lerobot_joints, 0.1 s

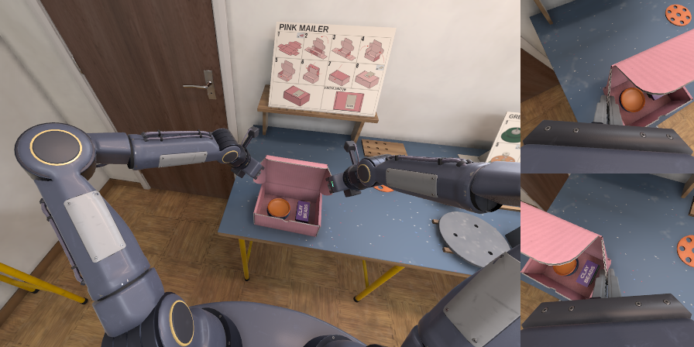R joints -2 28 4 107 -27 20 -3, 539 -140 175, 46 23 -86, 46 -89 1, 3. L joints 29 41 51 103 -67 38 20, 554 117 177, 44 -28 -85, -55 -83 -1, 2. Torso joints 529. Base. Head 10 48. Camera 49 15 741, 66 12 -74, 17 -98 0
{"right_j1.pos": -2.4, "right_j2.pos": 27.7, "right_j3.pos": 4.3, "right_j4.pos": 107.4, "right_j5.pos": -27.3, "right_j6.pos": 20.0, "right_j7.pos": -2.9, "right_grip.pos": 2, "left_j1.pos": 28.9, "left_j2.pos": 41.2, "left_j3.pos": 50.7, "left_j4.pos": 103.0, "left_j5.pos": -67.0, "left_j6.pos": 38.3, "left_j7.pos": 20.2, "left_grip.pos": 2, "t1.pos": 529.3, "forward.pos": 0.0, "left.pos": 0.0, "turn_left.pos": 0.0, "pan.pos": 10.0, "tilt.pos": 48.0}

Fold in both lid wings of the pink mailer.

{"right_j1.pos": -23.5, "right_j2.pos": 29.4, "right_j3.pos": -14.9, "right_j4.pos": 109.8, "right_j5.pos": -36.4, "right_j6.pos": 16.7, "right_j7.pos": 26.6, "right_grip.pos": 3, "left_j1.pos": 18.0, "left_j2.pos": 37.7, "left_j3.pos": 41.4, "left_j4.pos": 106.1, "left_j5.pos": -75.6, "left_j6.pos": 38.1, "left_j7.pos": 47.7, "left_grip.pos": 3, "t1.pos": 528.3, "forward.pos": 0.0, "left.pos": -0.1, "turn_left.pos": 0.0, "pan.pos": 10.0, "tilt.pos": 48.0}
